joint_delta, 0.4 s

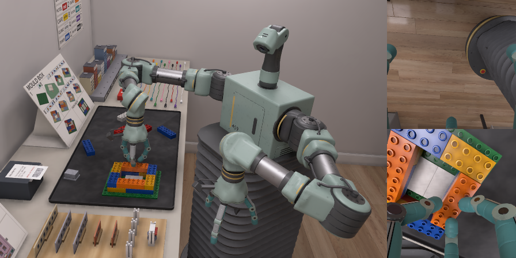R joints 93 49 -92 121 -122 104 -16, 428 -204 76, 3 5 -100, -56 -82 -6, 25, tips 0 -22 145, 17 10 145, -18 10 145. L joints 92 57 -77 130 -124 125 -61, 372 257 133, 0 0 -100, 0 -100 0, 142, tips 0 82 147, 71 -41 147, -71 -41 147. Torso joints 257. Base. Camera 926 828 843, -52 -71 -48, -83 55 8

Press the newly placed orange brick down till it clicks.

R471497501500484472516495t500500502i503501502m498501502 B500500500
